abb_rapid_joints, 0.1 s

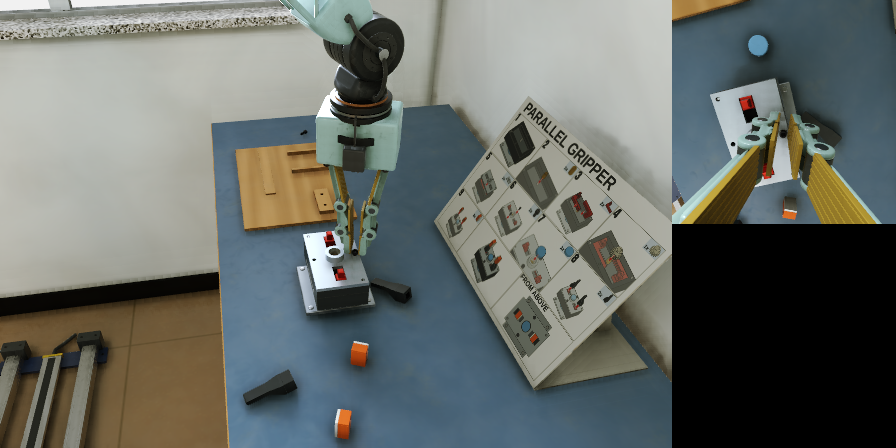R joints -17 42 95 0 43 -51, 820 234 97, 0 0 -100, 93 -37 0, 13. Torso joints 22. Camera 628 -513 710, 16 78 -60, 98 -20 1
MoveAbsJ [-16.5,41.8,94.6,-0.1,43.5,-51.5], vmax, fine, tool0;
g_MoveTo 12.7;
Set_torso [22.2];

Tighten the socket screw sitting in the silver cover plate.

MoveAbsJ [-16.6,41.6,95.1,-0.1,43.2,-69.2], vmax, fine, tool0;
